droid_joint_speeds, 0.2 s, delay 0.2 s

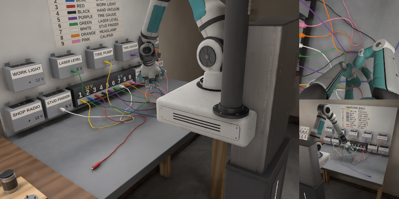R joints 14 21 128 117 -23 89, 510 -202 125, 22 -42 -88, -66 60 -45, 29, tips 0 28 99, 25 -8 108, 12 16 147, -12 16 146, -25 -8 109. Torso joints 752. Base. Camera -283 769 526, 60 -71 -36, -78 -63 -5

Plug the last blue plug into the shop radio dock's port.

[0.44, -0.01, 0.08, -0.42, -0.01, 0.53, 0.81, 0.000, 0.000, 0.000, 0.000, 0.000, 0.000, 0.000, 0.000, 0.000, 0.000, 0.000, 0.000, 0.000, 0.000, 0.000, 0.000, 0.000, 0.000, 0.00]
